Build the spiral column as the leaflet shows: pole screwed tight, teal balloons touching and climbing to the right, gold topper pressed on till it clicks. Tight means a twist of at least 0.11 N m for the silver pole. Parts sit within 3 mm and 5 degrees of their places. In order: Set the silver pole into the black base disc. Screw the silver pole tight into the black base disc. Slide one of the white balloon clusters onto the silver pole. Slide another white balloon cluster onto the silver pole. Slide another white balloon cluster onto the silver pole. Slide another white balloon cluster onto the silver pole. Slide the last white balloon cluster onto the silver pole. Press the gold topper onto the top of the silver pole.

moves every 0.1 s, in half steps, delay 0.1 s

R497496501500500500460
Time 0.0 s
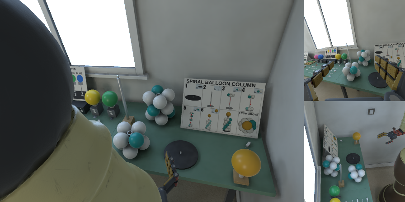C536 R480614338488507599598514511132e473506270

R498490503499498497460
R498482511498494492460
R499474525496488484500
R497472540495480476500
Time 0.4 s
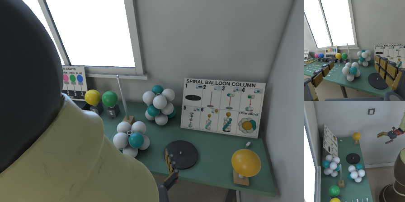C536 R480612340484509598598509515126e470503272

R489474557496476472460
R482480566496474472460
R476486572496474472460
R473488572497474470460
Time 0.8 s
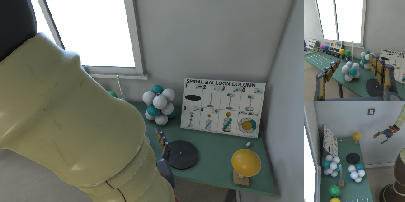C536 R478608353469517594594491532091e464498282

R471490571497472470460
R472490570496472472463
R473490568496474472500
R474490566496474472500
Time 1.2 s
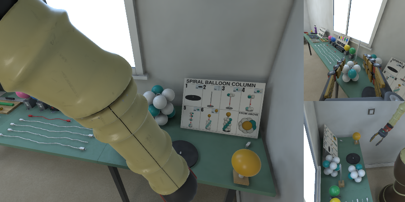C536 R473607367456526586583474550055e458495291

R474492564497472470500
R474494564496472472500
R475494562496472472500
R476492560496474472500
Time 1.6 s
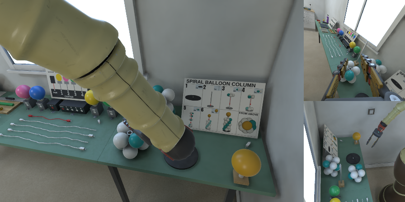C536 R468606381446538575564461566045e453493299

R477492558497474470500
R478492557497472470500
R478494557496472472500
R479494555496474472500
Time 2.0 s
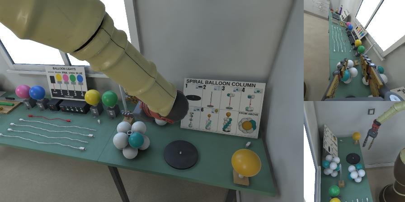C536 R463605393442552563541453578045e449492305

R479494555496474472500
R479494555496472472500
R479492555496472472500
R479494555496472472500
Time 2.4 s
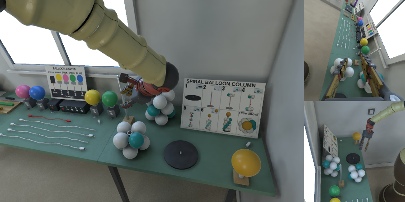C536 R459605405442565549515450585045e445491312

R480492553497474470500
R480494553498472473500
R480492553498472473500
R481494556496472472500
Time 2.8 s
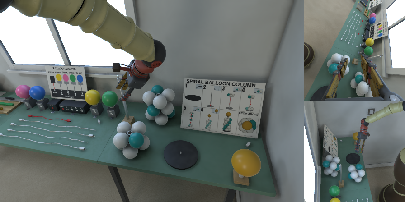C536 R455605416447577536488452587045e441492319

R481492556497474470500
R481492556496474472500
R480492558498472473500
R480492558498472473500
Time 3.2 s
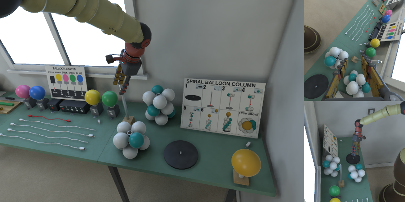C536 R451604429458588524463459583045e437495328

R479492559498472473500
R478490561496472472500
R478490564496472472500
R477492566498472473500
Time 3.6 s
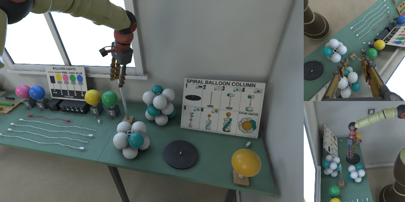C536 R446603442472595514440471575045e433499339

R477492566498472473500
R476490567498472473500
R474488571498472473500
R473486572498470473500
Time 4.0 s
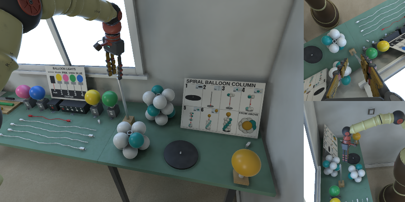C536 R442601457488599507422486561045e427507351

R476486563497470477500
R481484547496470484500
R488490523493474491500
R494502506493480496500
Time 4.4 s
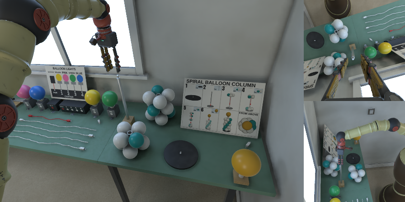C536 R437599468499600502410499544045e423517361

R499508497497488498500
R500504496
hold
hold
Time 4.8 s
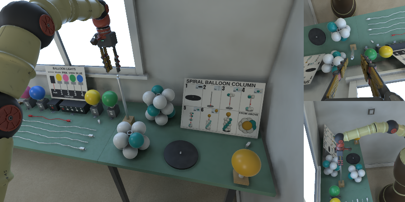C536 R437601468500600500408500539045e422519363

hold
hold
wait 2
R501494491
R501492491
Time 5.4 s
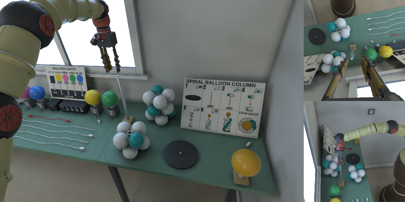C536 R437601468500600500408500539045e422519363

hold
hold
hold
R508510498
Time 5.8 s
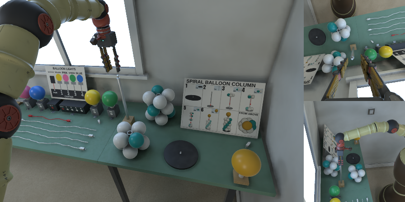C536 R437600467500600500408500539045e422518362

R514524499500502500500
R516540500
R513544501500502500500
R508548498
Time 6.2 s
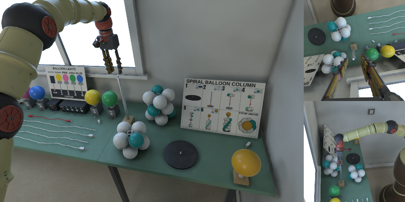C536 R440606468500600500408500540045e424522364

R502544497
R499542495500500500500
R499540495
R500538496
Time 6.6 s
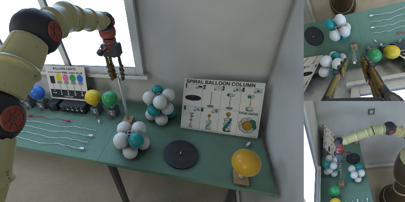C536 R440616468500600499409500540045e424525366

R502530497
R500514496
R500502496
hold
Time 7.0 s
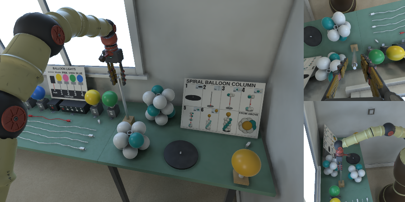C536 R441622468500600499409500540045e424526366

hold
hold
hold
R500496496500500500460
R500496496500500500460
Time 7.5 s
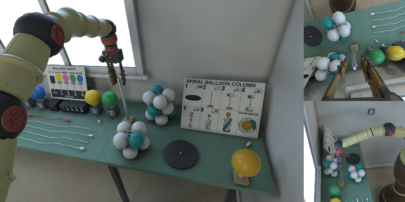C536 R441622468500600499409500540045e424526367

R500496496500500500460
hold
R499496497502500501460
hold
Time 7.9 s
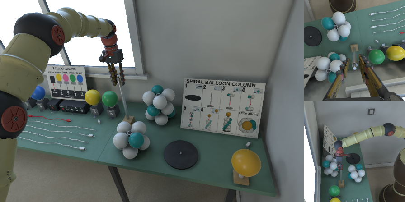C536 R440622468500600500409500540024e424526367

hold
hold
hold
hold
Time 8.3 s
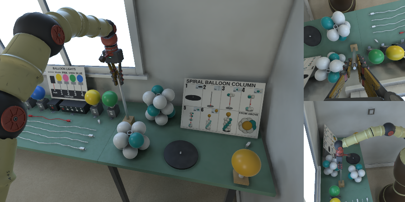C536 R440622468500600500409500540017e424526366

hold
hold
R500478496
R500462496
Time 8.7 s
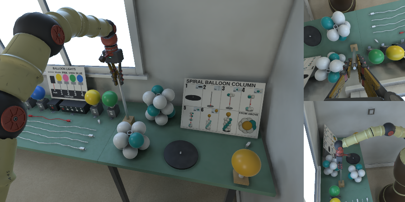C536 R440621468500600500409500540016e424526366

R500446496
R500446493
R500438496
R506436494500498500500
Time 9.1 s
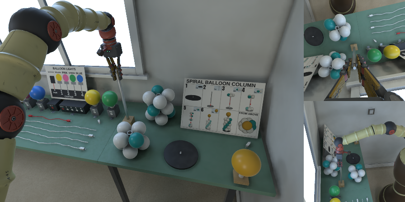C536 R440611468500600500409500540016e424522364

R532450482500490500500
R561472464500480500500
R586492446500472500500
R597500435500468500500
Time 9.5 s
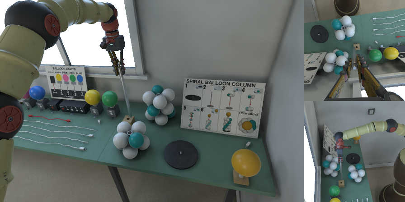C536 R451605463500600500404500529016e429517360

R599502428500468500500
R597498427501468498500
R593496425499466497500
R591498422499466497500
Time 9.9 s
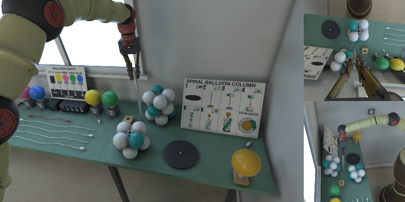C536 R470606449500600501400500506016e437510351

R590500419498468499500
R590502416498468499500
R589504413498468499500
R585506413498468499500
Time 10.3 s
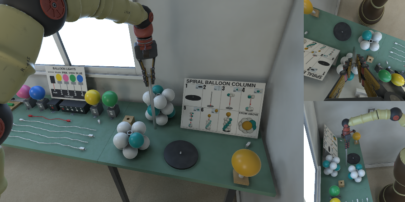C536 R489607433500600500401500483016e444506342

R579508414500468500500
R572508419500470500500
R566510425499474497500
R558510434499476497500
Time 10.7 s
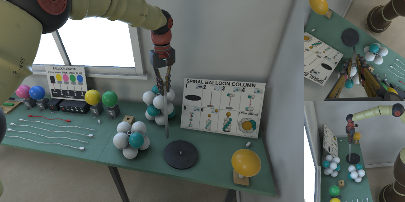C536 R504610417499600500407500463016e449503334

R545510448498480499500
R534510459500484500500
R523510474500488500500
R513508482500492500500
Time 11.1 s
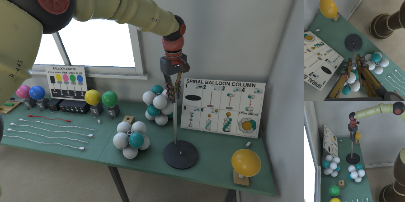C536 R511612409500600500412500452016e453502331

R507504488498494499500
R503500490
R501498494
hold
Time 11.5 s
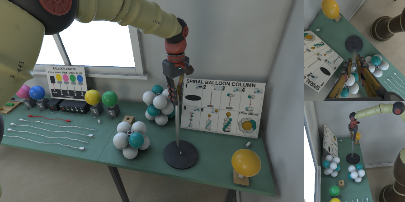C536 R513614408500600499414500450016e453502331

hold
R506498490
R511500481
R514502473
R514502473
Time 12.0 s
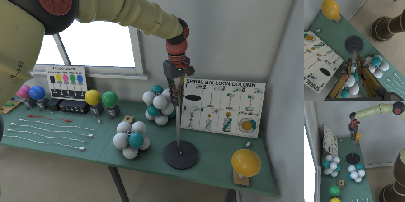C536 R514614406500600500414500450016e454502329

R512504477
R509506485
R505504491
hold
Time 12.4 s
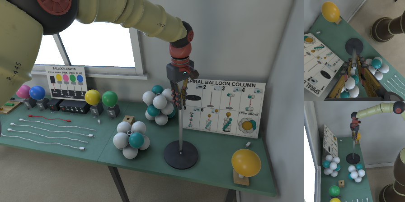C536 R516616402500600500414500450016e455502328

hold
hold
hold
hold
R499498497
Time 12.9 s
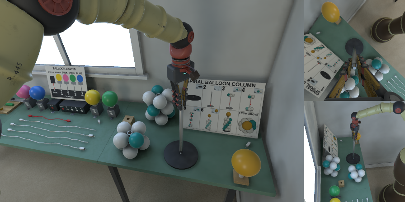C536 R516616402500600500414500450016e455502328

R497500498
R495502501
R495502501
R496504500
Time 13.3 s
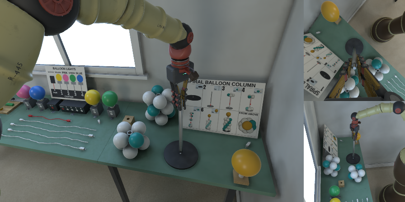C536 R516617403500600499414500450016e455502329

R499506497
R499508497
R500508496
R499510497
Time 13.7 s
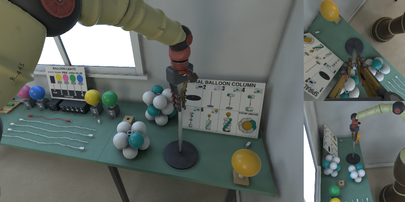C536 R515619403500600499414500450016e455503329

R500508496
R500508496
R500496496
hold
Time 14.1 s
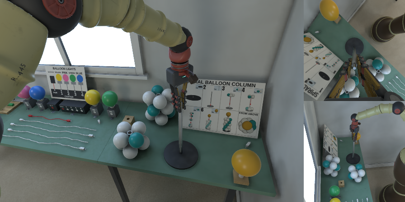C536 R515620403500600500414500450016e455504330

hold
hold
hold
hold
R499496495500512500500
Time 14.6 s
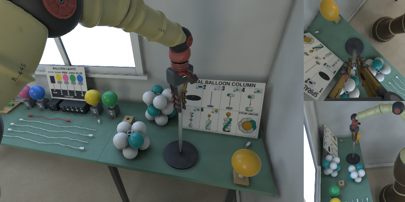C536 R516620403500600500414500450016e455503330

R499498495500544500500
R499500495500574500500
R499502495500590500500
R499504495500592500500
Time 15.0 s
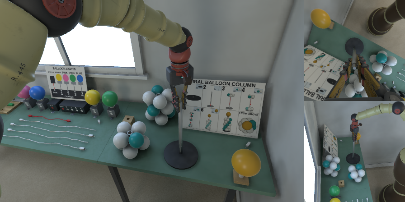C536 R516620403500600500401500490016e455503330

R499504495500592500500
R498504496500590500500
R496502495499590502500
R496502495501592503500
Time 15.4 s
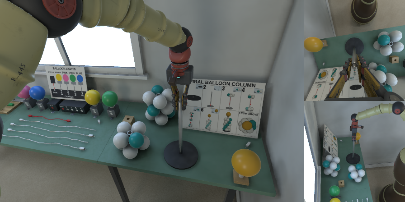C536 R516620403501600500413501550016e455504330

R496502495501592503500
R496502495501592503500
R495502497501590503500
R495504497501592503500
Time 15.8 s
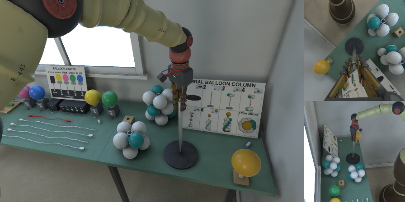C536 R516620403501600500460500592016e455503330

R495502497501592503500
R495502497501592503500
R494502499501590503500
R494502499502590501500
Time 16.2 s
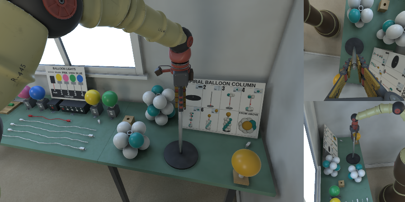C536 R516620403500600500521500598016e455504330

R494502499502592501500
R496502500502592501500
R496502500502592501500
R496502500502590501500
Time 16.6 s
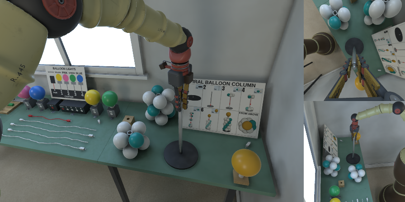C536 R516620403500600500575500566016e455504330

R496502500502590501500
R497500501502592501500
R497500501502592501500
R497500501502592501500
